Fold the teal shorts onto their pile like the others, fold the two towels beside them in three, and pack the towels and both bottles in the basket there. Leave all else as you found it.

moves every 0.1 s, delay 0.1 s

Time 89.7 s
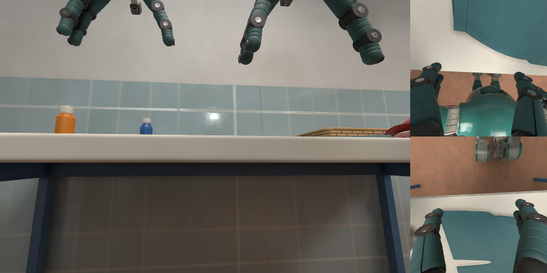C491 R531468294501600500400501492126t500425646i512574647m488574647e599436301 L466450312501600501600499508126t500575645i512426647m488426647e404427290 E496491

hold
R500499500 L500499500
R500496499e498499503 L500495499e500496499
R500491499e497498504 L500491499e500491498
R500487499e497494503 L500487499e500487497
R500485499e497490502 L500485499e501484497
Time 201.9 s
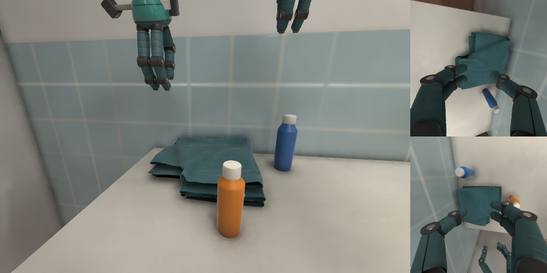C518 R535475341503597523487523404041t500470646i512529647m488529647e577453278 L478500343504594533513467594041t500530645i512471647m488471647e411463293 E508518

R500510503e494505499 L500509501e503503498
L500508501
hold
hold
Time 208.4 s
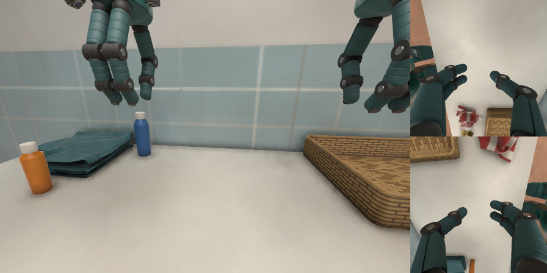C518 R548504303500600501486501401041t500470646i512529647m488529647e609458259 L474504313500600500514500599041t500530645i512471647m488471647e408459287 E508518

B493460499
B493460499
B493460500
B493461500
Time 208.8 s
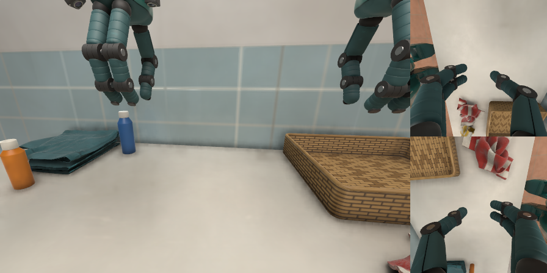C518 R548504303500600501486501401041t500470646i512529647m488529647e609458259 L474504313500600500514500599041t500530645i512471647m488471647e408459287 E508518

B494461500
B494462499
B494463499
B494463500
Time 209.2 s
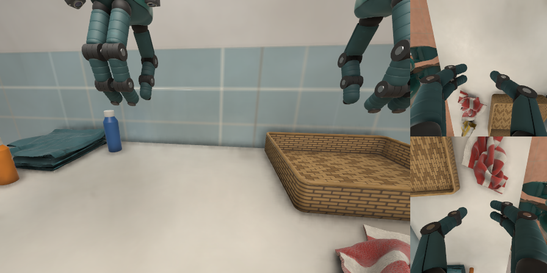C518 R548504303500600501486501401041t500470646i512529647m488529647e609458259 L474504313500600500514500599041t500530645i512471647m488471647e408459287 E508518

B494464500
B494464500
B494465499
B494466499
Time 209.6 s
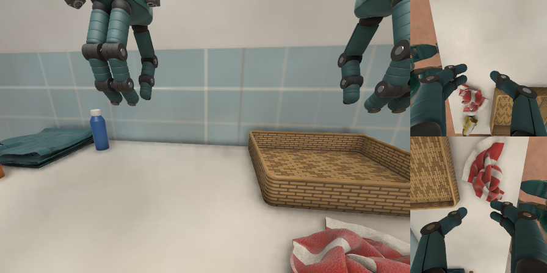C518 R548504303500600501486501401041t500470646i512529647m488529647e607458260 L474504313500600500514500599041t500530645i512471647m488471647e406459288 E508518

B494468500
B495469500
B495469500
B495470500
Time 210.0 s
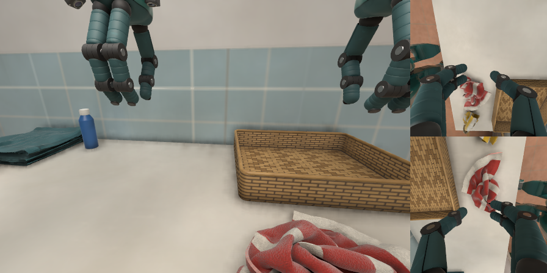C518 R548504303500600501486501401041t500470646i512529647m488529647e607459260 L474504313500600500514500599041t500530645i512471647m488471647e406459288 E508518

B495472500
B495473499
B496474499
B496475500
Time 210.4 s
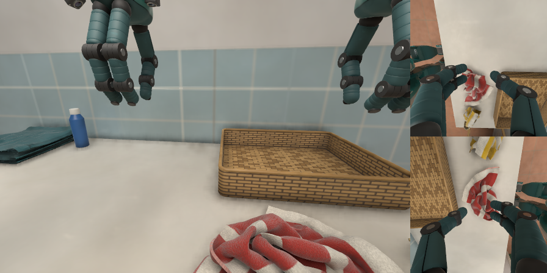C518 R548504303500600501486501401041t500470646i512529647m488529647e607458260 L474504313500600500514500599041t500530645i512471647m488471647e406459288 E508518

B496476500
B496478500
B497480500
B497481500
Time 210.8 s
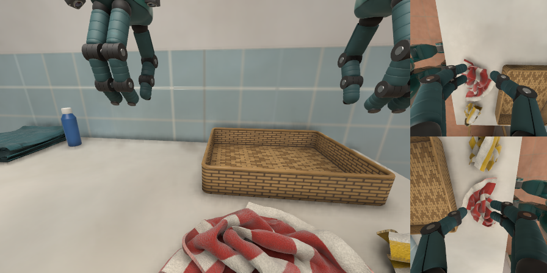C518 R548504303500600501486501401041t500470646i512529647m488529647e608458259 L474504313500600500514500599041t500530645i512471647m488471647e407459287 E508518

B497482500
B497483500
B497485499
B498487499
